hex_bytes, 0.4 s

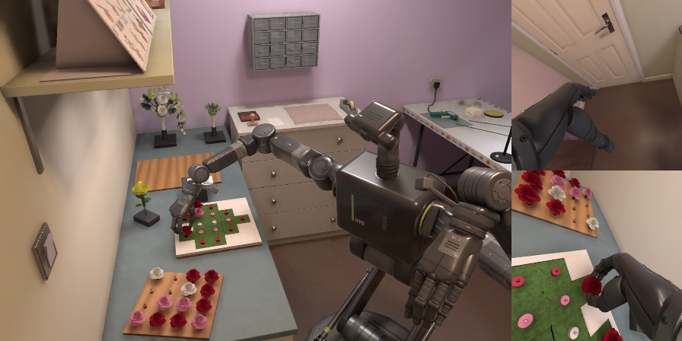R -295 913 1231, -3 100 3, -61 1 -79, 35, tips 15 21 124, 24 70 125, 6 72 126, -10 43 56, -22 42 51. L 302 553 522, 0 100 0, 74 0 67, 96, tips 15 12 123, 21 -106 124, 4 -106 125, -13 -107 122, -28 -104 102. Base. Camera 973, -1 48 88, 100 3 0

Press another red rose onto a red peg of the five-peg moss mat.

8027F9836800800800BE98017B881480481E80B7FC8338198008008008008008007FC8057FF800800800000800800800800800800800800800800800800800800800800800800
